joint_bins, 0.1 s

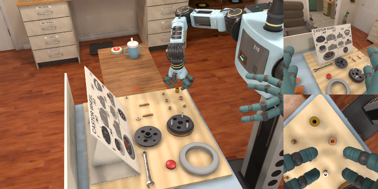R joints 75 57 -88 126 83 -93 -71, 344 -189 93, -12 -7 -99, -77 64 5, 32, tips 19 -24 109, 19 24 109, -19 24 109, -19 -24 109. L joints -4 48 72 134 -68 91 -90, 334 345 445, 78 -56 -28, -55 -83 11, 112, tips 19 66 131, 19 -66 131, -19 -66 131, -19 66 131. Torso joints 740. Base. Camera 721 883 942, -14 -78 -62, -98 21 -4

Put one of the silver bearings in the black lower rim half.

123 128 125 129 118 134 119 72 128 128 128 128 128 128 128 128 128 128 128 128 128 128 128 128 128 128 128 255 128 128 128 128 128 128 128 128 128 128 128 128 128 128 128 128
